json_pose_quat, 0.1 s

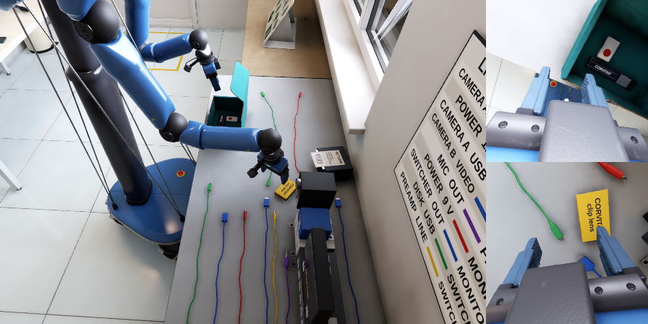R 580 -273 822, 15 21 -97, 81 -59 0, 79. L 323 175 882, 25 6 -97, 24 -97 0, 47. Base. Camera 495 -1004 1720, -3 66 -75, 100 5 1
{"right": {"position": [0.580, -0.273, 0.822], "rotation": [0.062, -0.883, -0.450, -0.116], "gripper": 0.079}, "left": {"position": [0.323, 0.175, 0.882], "rotation": [0.016, -0.984, -0.120, -0.130], "gripper": 0.047}, "base": [0.000, 0.000, 0.000]}

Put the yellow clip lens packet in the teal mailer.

{"right": {"position": [0.610, -0.295, 0.817], "rotation": [0.058, -0.883, -0.450, -0.118]}}
